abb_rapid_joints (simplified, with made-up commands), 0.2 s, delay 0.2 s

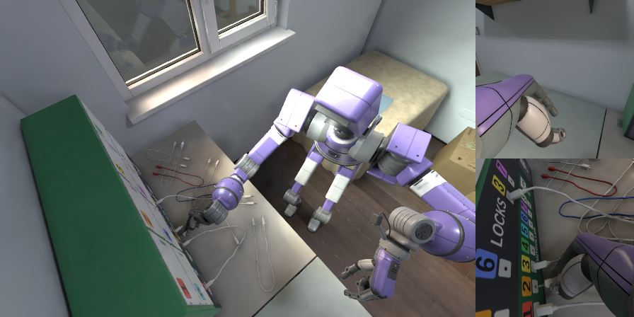R joints 75 21 -19 79 -5 -99 155, 675 -352 48, 79 -13 -60, -50 -70 -50, 0, tips 9 38 123, 16 57 126, 7 45 63, -10 43 56. L joints 120 68 -61 129 58 -79 99, 540 202 302, 43 -44 -79, -85 -50 -19, 13, tips 15 -27 124, 15 -67 125, 6 -44 74, -10 -40 66. Torso joints 342. Base. Camera 717 36 1006, -40 -37 -84, -59 81 -7
T_ROB_R: MoveAbsJ [75.4,21.3,-19.0,79.2,-5.4,-99.4,155.0], v10, fine, tool0;
T_ROB_R: g_MoveTo 0.0;
T_ROB_R: Set_thumb [8.6,38.1,123.5];
T_ROB_R: Set_index [16.2,57.2,125.7];
T_ROB_R: Set_middle [6.5,45.0,62.5];
T_ROB_R: Set_ring [-10.1,42.8,55.7];
T_ROB_L: MoveAbsJ [120.4,67.9,-61.0,129.0,57.7,-78.7,99.2], v10, fine, tool0;
T_ROB_L: g_MoveTo 12.8;
T_ROB_L: Set_thumb [15.2,-27.3,124.1];
T_ROB_L: Set_index [15.1,-66.5,125.2];
T_ROB_L: Set_middle [6.4,-43.6,74.1];
T_ROB_L: Set_ring [-9.9,-39.7,66.1];
Set_torso [342.4];
Set_base [0.0,0.0,0.0];

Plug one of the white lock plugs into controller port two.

T_ROB_R: MoveAbsJ [75.6,20.8,-18.1,78.1,-5.0,-99.0,155.7], v30, fine, tool0;
T_ROB_R: Set_thumb [19.1,70.8,107.7];
T_ROB_R: Set_index [22.9,23.9,107.5];
T_ROB_R: Set_middle [6.5,45.0,62.4];
T_ROB_R: Set_ring [-10.0,42.1,56.5];
T_ROB_L: g_MoveTo 13.0;
T_ROB_L: Set_thumb [15.6,-26.4,124.4];
T_ROB_L: Set_index [14.9,-66.2,125.1];
T_ROB_L: Set_middle [6.3,-43.8,74.3];
T_ROB_L: Set_ring [-9.9,-40.0,66.7];
Set_base [0.1,-0.1,0.0];
